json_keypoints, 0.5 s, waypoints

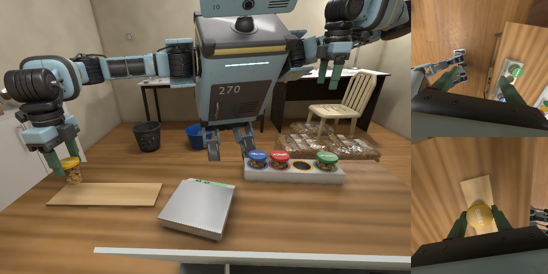R 424 -585 105, -1 0 -100, -97 23 1, 53. L 333 218 240, 0 -1 -100, 94 -33 0, 92. Base. Camera 912 -284 377, -89 13 -44, 17 98 -5
{"right": {"points": [425.2, -584.5, 224.7, 459.8, -593.5, 104.5, 388.6, -576.6, 105.0]}, "left": {"points": [333.0, 218.5, 360.5, 385.6, 199.4, 240.5, 279.8, 236.1, 240.5]}, "base": [0.0, 0.0, 0.000]}

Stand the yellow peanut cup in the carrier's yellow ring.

{"right": {"points": [442.5, -398.9, 252.5, 475.0, -407.3, 132.2, 407.9, -390.3, 132.8]}, "left": {"points": [332.8, 218.8, 360.6, 385.4, 199.6, 240.6, 279.6, 236.4, 240.5]}, "base": [0.0, 0.1, 0.000]}
